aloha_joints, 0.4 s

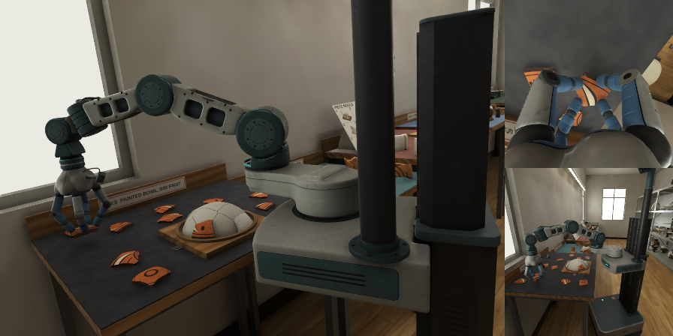R joints 17 -33 58 52 -3 70 -29, 720 106 61, -1 2 -100, 67 74 1, 44, tips 0 -27 155, 32 0 156, 0 37 157, -31 0 156. Torso joints 566. Base. Camera -131 678 371, 46 -86 -22, -89 -45 -11
[0.291, -0.575, 1.013, 0.900, -0.050, 1.230, -0.502, 0.28, 0.000, -0.027, 0.155, 0.032, 0.000, 0.156, 0.000, 0.037, 0.157, -0.031, 0.000, 0.156, 0.566, 0.000, 0.000, 0.000]

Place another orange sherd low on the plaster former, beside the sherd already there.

[0.294, -0.580, 1.010, 0.905, -0.048, 1.226, -0.502, 0.18, 0.000, -0.018, 0.151, 0.012, 0.000, 0.147, 0.000, 0.015, 0.148, -0.014, 0.000, 0.149, 0.566, -0.095, 0.000, -0.001]
